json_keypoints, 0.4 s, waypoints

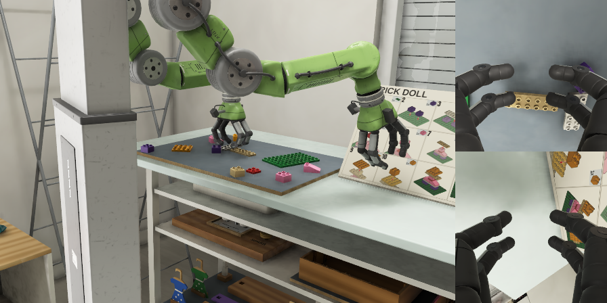R 524 -276 122, 39 -7 -92, 92 -4 40, 44, tips 18 -30 147, 18 30 146, -18 30 146, -18 -30 146. L 389 245 47, 2 0 -100, -28 96 0, 36, tips 18 26 130, 18 -26 130, -18 -26 130, -18 26 131. Base. Camera -381 -1041 416, 49 83 -25, 86 -50 2
{"right": {"points": [476.2, -268.0, 232.1, 494.3, -275.1, 109.5, 552.8, -277.7, 134.9], "thumb": [18.4, -29.9, 146.5], "index": [18.4, 30.0, 146.3], "middle": [-18.4, 30.0, 146.3], "ring": [-18.4, -29.9, 146.3]}, "left": {"points": [387.2, 244.7, 167.1, 381.5, 272.0, 47.1, 397.0, 218.5, 47.1], "thumb": [18.4, 25.8, 130.3], "index": [18.4, -25.9, 130.3], "middle": [-18.4, -25.9, 130.3], "ring": [-18.4, 26.1, 130.5]}, "base": [0.0, 0.0, 0.000]}

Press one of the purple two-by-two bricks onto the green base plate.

{"right": {"points": [475.2, -267.6, 232.8, 493.3, -274.7, 110.1, 551.9, -277.3, 135.6], "index": [18.4, 30.3, 146.3], "middle": [-18.4, 30.3, 146.3], "ring": [-18.4, -30.3, 146.3]}, "left": {"points": [381.3, 297.6, 182.8, 374.4, 324.3, 62.7, 390.8, 270.7, 62.9], "thumb": [18.4, 26.6, 130.2], "index": [18.4, -26.2, 130.5], "middle": [-18.4, -26.2, 130.5], "ring": [-18.4, 25.9, 130.5]}, "base": [0.5, -0.6, 0.000]}
